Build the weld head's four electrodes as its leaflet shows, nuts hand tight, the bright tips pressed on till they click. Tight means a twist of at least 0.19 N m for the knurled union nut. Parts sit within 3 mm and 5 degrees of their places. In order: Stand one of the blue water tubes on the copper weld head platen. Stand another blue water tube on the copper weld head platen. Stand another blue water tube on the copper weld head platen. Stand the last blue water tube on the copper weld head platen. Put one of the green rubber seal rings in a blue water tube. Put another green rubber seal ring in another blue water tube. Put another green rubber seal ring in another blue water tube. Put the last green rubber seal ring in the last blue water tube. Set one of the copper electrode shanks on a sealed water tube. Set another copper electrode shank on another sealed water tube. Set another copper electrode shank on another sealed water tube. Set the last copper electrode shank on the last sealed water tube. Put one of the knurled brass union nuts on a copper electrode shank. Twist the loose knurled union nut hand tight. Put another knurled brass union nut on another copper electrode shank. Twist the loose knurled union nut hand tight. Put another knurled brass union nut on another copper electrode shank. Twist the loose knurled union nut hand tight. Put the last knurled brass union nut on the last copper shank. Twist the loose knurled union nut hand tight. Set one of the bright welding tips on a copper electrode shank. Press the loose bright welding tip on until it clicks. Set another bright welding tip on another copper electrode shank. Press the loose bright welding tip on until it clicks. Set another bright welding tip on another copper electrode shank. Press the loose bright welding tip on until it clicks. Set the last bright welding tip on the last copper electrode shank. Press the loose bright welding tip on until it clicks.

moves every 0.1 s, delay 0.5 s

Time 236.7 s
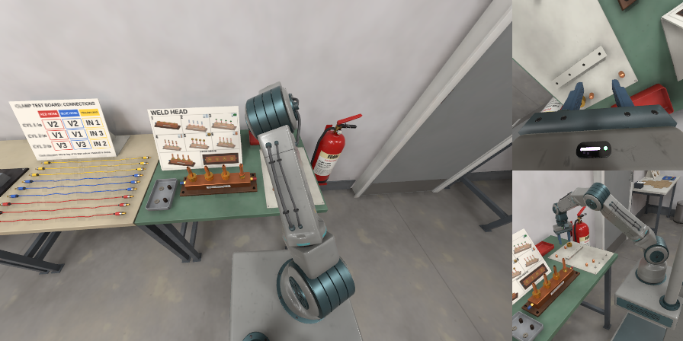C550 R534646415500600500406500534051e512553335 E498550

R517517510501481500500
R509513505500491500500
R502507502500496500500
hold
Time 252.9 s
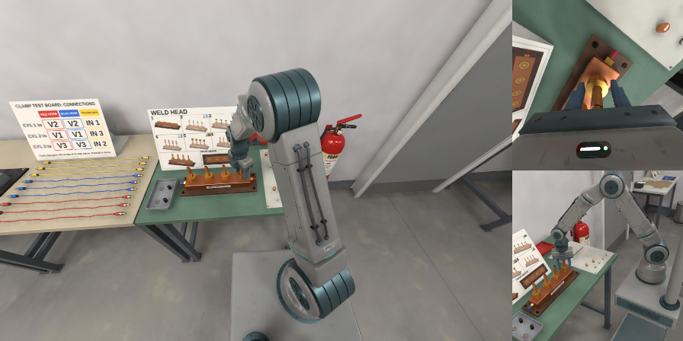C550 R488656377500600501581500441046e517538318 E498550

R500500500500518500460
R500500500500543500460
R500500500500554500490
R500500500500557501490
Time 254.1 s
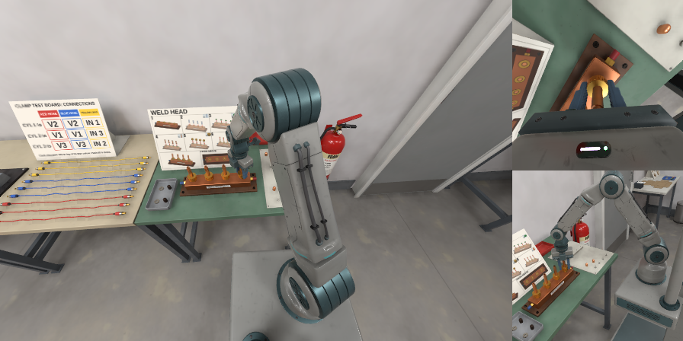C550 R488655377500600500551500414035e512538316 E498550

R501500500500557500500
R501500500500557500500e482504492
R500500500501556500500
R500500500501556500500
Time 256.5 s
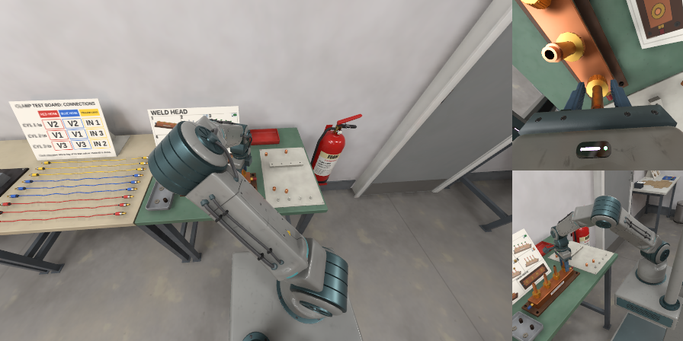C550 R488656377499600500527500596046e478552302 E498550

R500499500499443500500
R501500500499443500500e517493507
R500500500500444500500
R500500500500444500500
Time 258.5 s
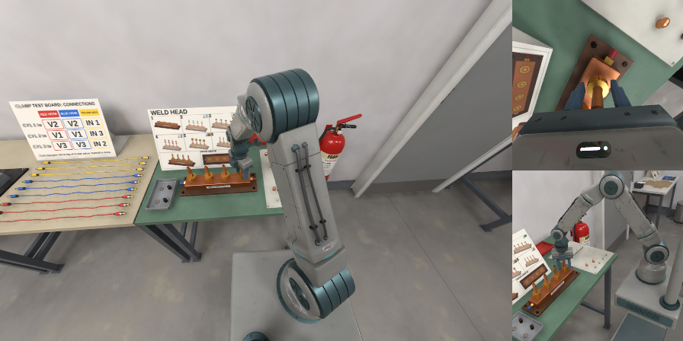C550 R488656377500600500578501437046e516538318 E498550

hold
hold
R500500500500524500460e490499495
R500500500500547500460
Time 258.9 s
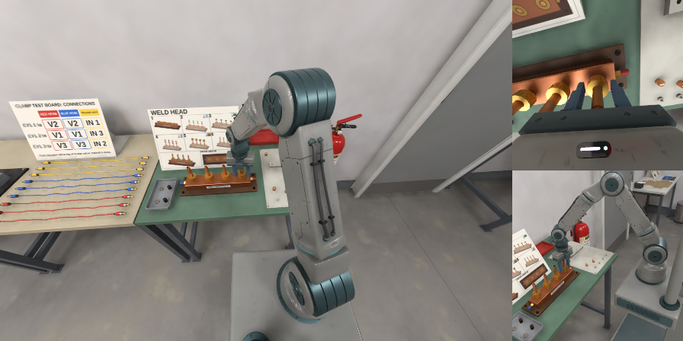C550 R488656377500600500600500503046e521538320 E498550

R500500500500556500463
R500500500500557500500
R500500500500557500500
R500500500500557500500
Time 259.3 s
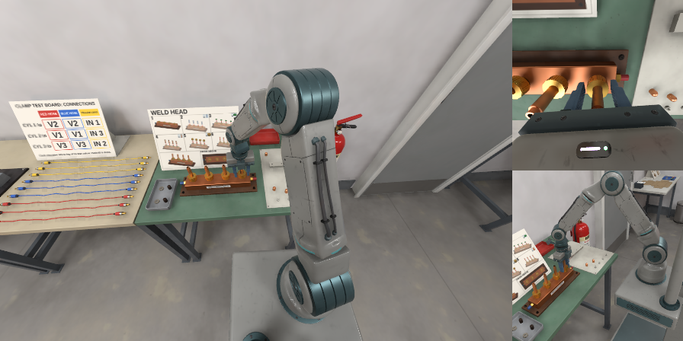C550 R488656377500600500599500514046e522539321 E498550

R500500500500556500500e483501491
R500500500500556500500
R500500500500557500500
R501500500500557500500
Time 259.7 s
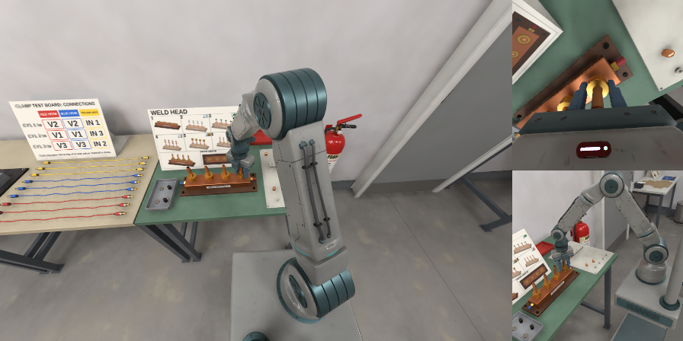C550 R488656377500600500582500443037e516538318 E498550

R501499500500556500500
R501499500500556500500e482503492
R501499500500557500500
R501499500500557499500
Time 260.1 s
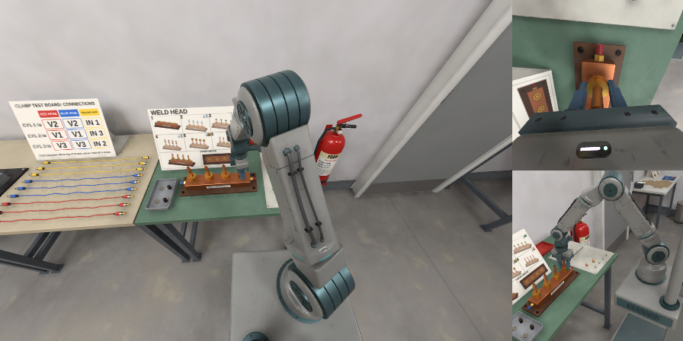C550 R488656377499600500512500401037e510539315 E498550

R501499500500557500500
R501499500500556500500
R501499500500556500500e480508491
R500499500500557500500
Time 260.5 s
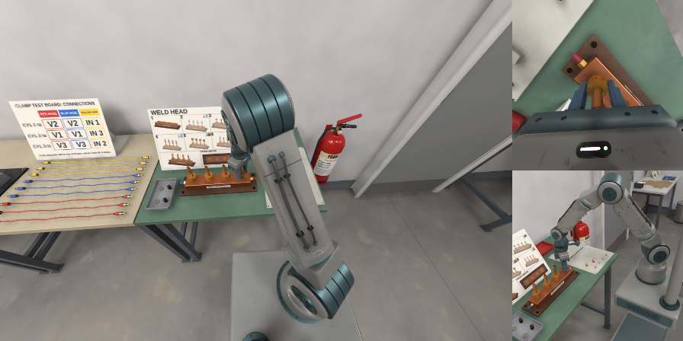C550 R488656377499600500427500432037e501540311 E498550

R500499500500557500500
R501499500500556500500
R501499500500556499500
R501499500500557499500e478512491
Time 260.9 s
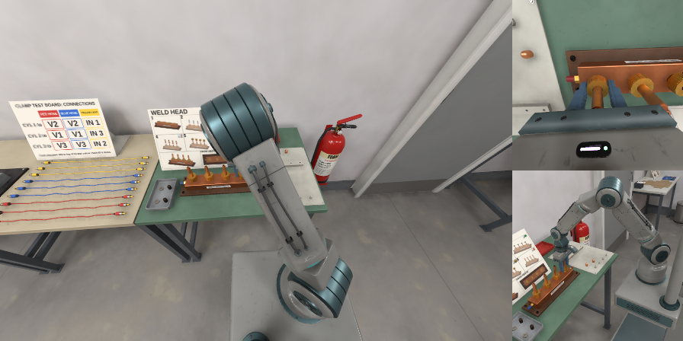C550 R488656377499600500400499498037e496542309 E498550

R501499500500557500500
R501499500501554500500
R501499500501539500500
R501499500500519500510
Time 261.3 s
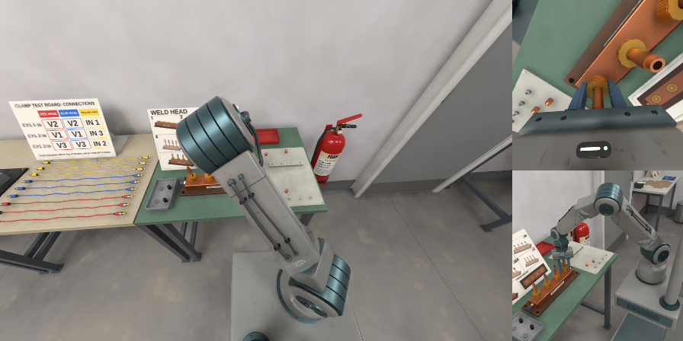C550 R488656377499600500440499580037e486547305 E498550

R501499500500487499500e502499500
R500499500500458499500
R500500500500445500500
R500500500500443500500e519487507
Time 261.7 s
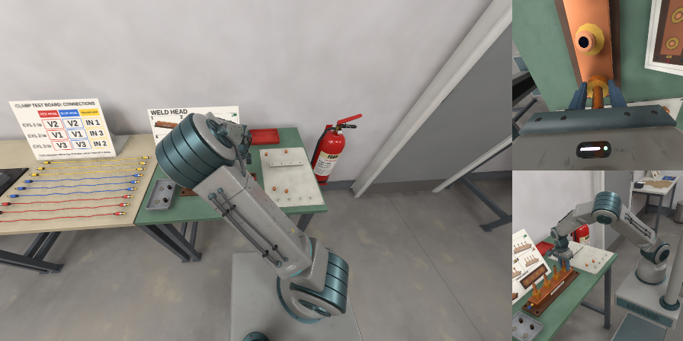C550 R488656377499600500515500599037e479551302 E498550

R500500499500443500500
R499500499500444500500
R501500500500444500500
R501500500500443500500e517493507
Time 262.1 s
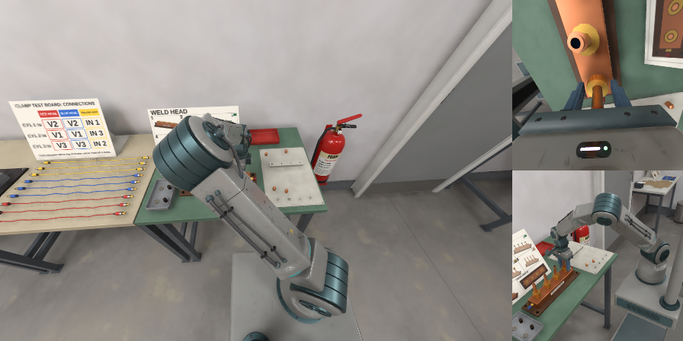C550 R488656377500600500484500599047e483548304 E498550

R500500500499443500500
R499500500499444500500
R500499501500444500500
R500499500500443500500
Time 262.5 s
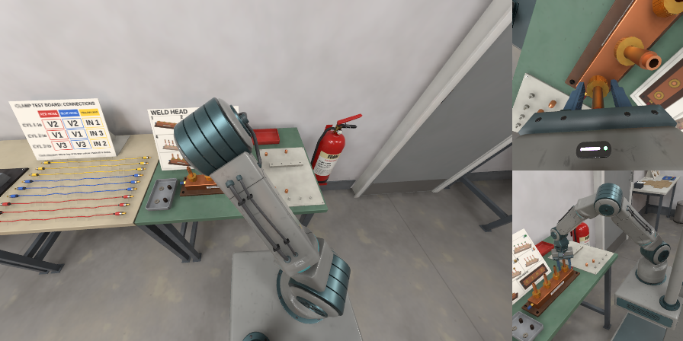C550 R488656377500600501422499563047e489545306 E498550

R500500499500443500500
R500500500500444500500e514496506
R500500500500444500500
R500500500500444500500
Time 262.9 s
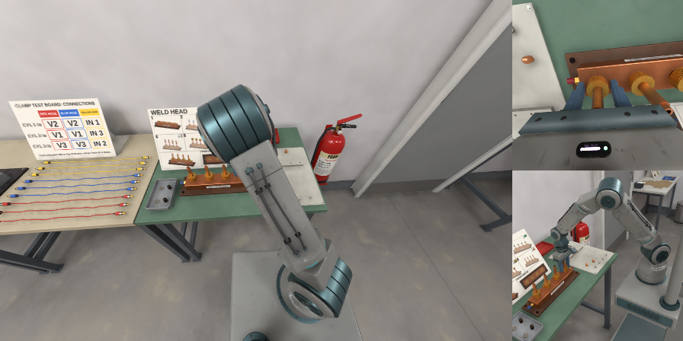C550 R488656377500600500401500485047e497542309 E498550

R501500500500444500500
R500500500500443500500
R500500500500443500500e513499506
R500500500500444500500
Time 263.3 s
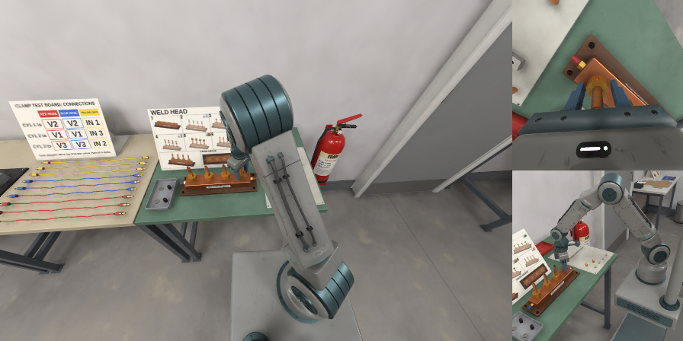C550 R488656377500600500446500416047e504539312 E498550

R500500499500444500500
R500500500500444500500
R500500500500443500500
R500500500500446500500e512500506
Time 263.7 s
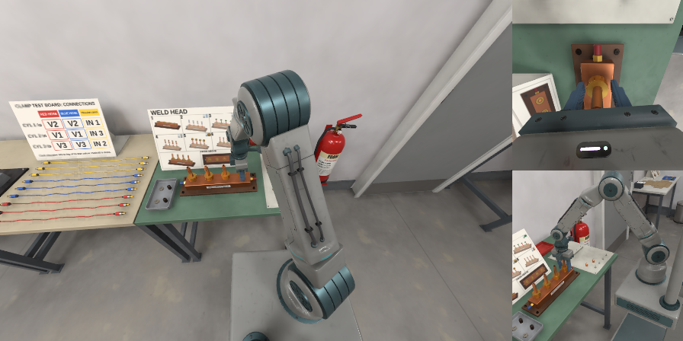C550 R488656377500600501536501407047e512538316 E498550

R500500500500461500500
R500500500500482500460
R501500500500514500460
R500500499500541500464
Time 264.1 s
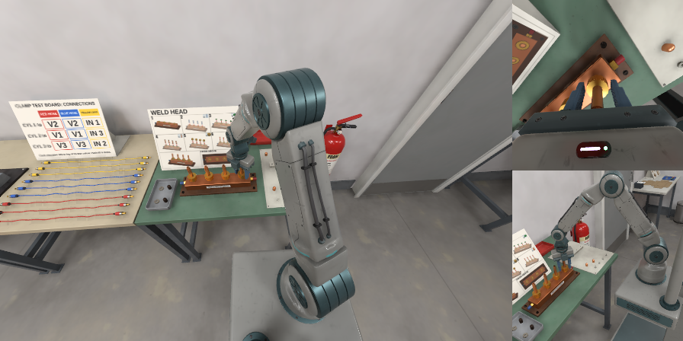C550 R488656377500600501589500454047e517538319 E498550

R500500500500555500500
R500500500500557500500
R500500500500557500500
R500500500500557500500e483500491
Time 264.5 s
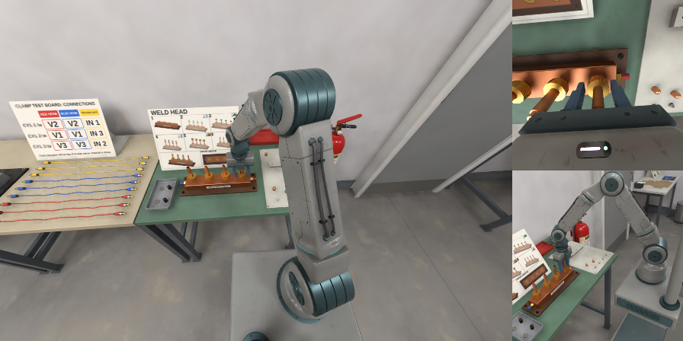C550 R488656377500600501600500507036e520539320 E498550

R500500500500557500500
R500500500500556500500
R500500500500556500500
R500500500501557500500
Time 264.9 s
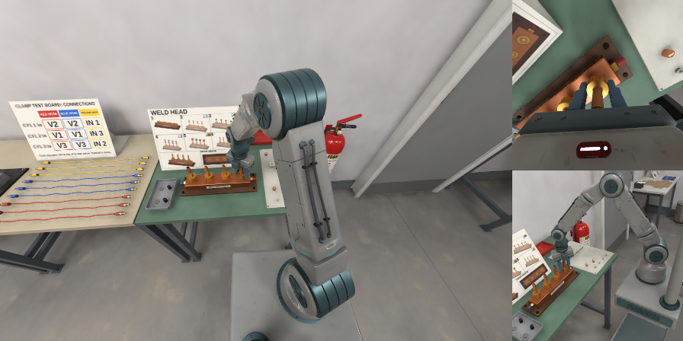C550 R488656377500600500576500435037e515538318 E498550

R500500500501557500500e482503491
R500500500500556500500
R500500500500556500500
R500500500500557500500
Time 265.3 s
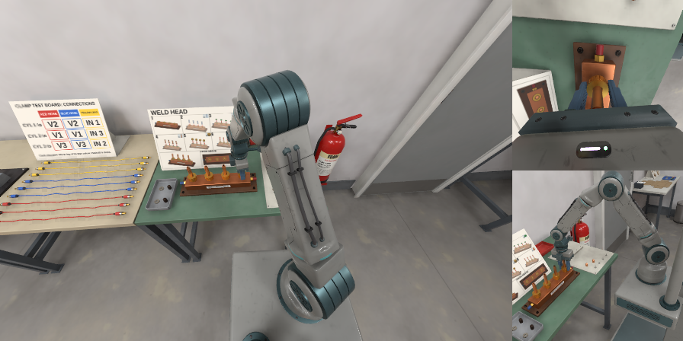C550 R488656377500600500502500400037e508539315 E498550

R501499500500557500500e481505491
R501499500500556500500
R501499500501556500500
R501499500501557500500
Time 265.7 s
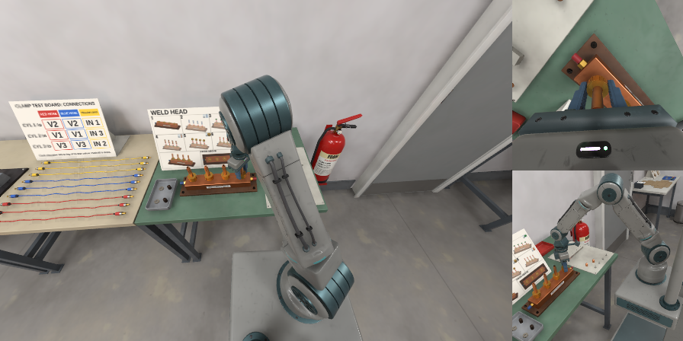C550 R488656377500600500434500424037e503540312 E498550

R501499500500557500500
R501499500500557500500e479511492
R501499500500556500500
R501499500500556500500
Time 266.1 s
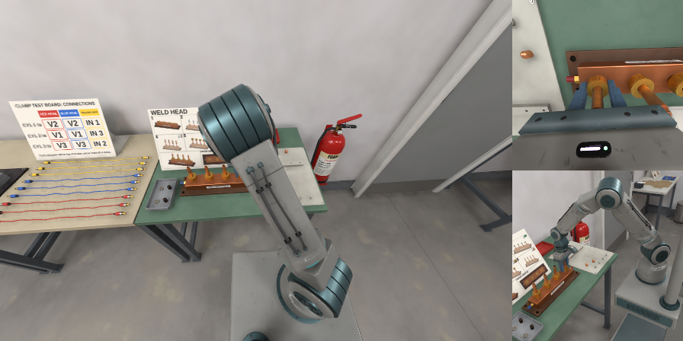C550 R488656377500600500400500498036e495542309 E498550

R501499500500557500500
R500499500500557500500e478515491
R501500500500557499500
R501500500500556499500
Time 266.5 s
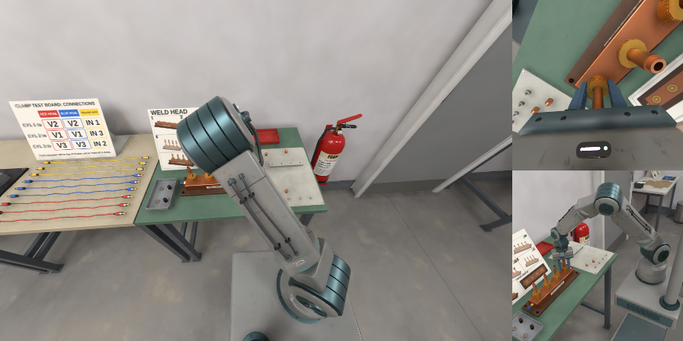C550 R488656377499600500432499573036e487546305 E498550

R500500500501549500500
R501500500501539500500
R501500500500523499500
hold
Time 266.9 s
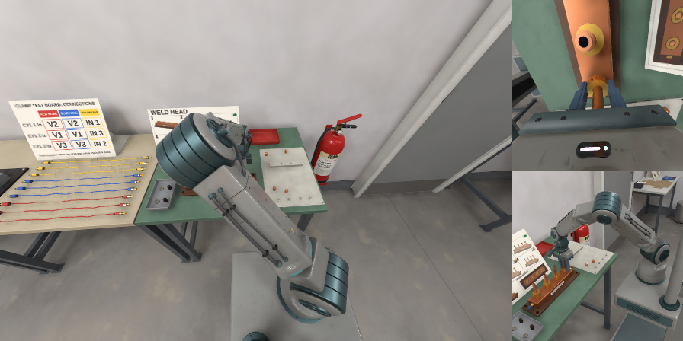C550 R488656377499600500508500600035e479551302 E498550

R500501501500501500500
hold
hold
R501501500500523500500e490510497
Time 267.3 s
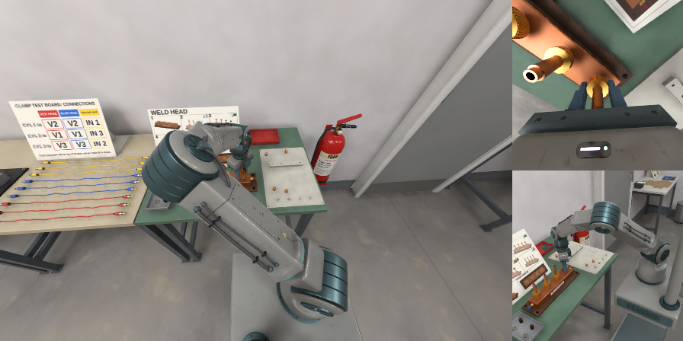C550 R488656377499600500570500571036e472556300 E498550

R501501500500542500500
R501501501501534499500
hold
hold
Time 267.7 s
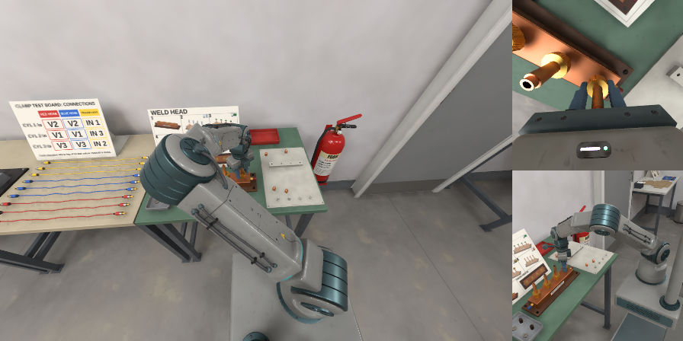C550 R488656377500600500576500565035e472557300 E498550

hold
R501500500500501500514
hold
R500500500
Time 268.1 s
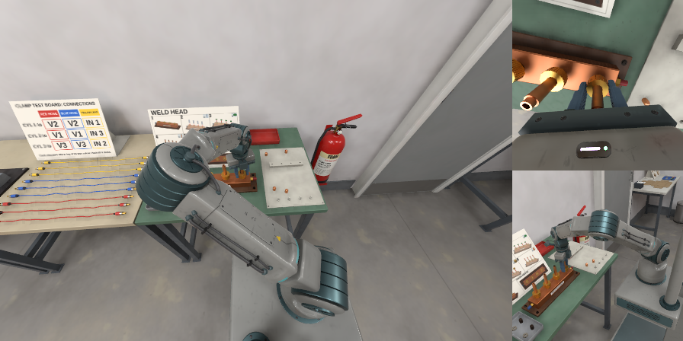C550 R488656377500600500595500531038e468562299 E498550

hold
R500496500
R500489500
R500476500
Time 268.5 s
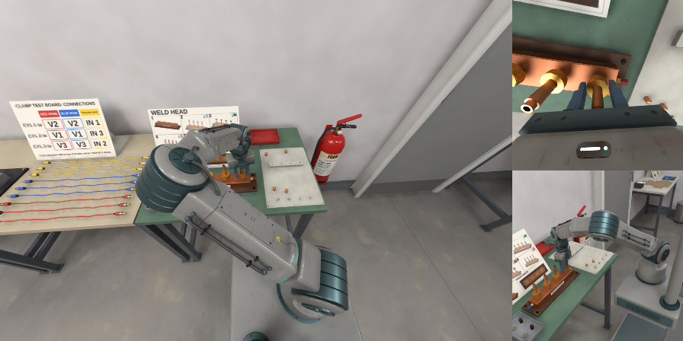C550 R488656377500600500595500530052e468562299 E498550

R500461500
R501455500
R502458499500498500500e509486489
R506471498500485500500
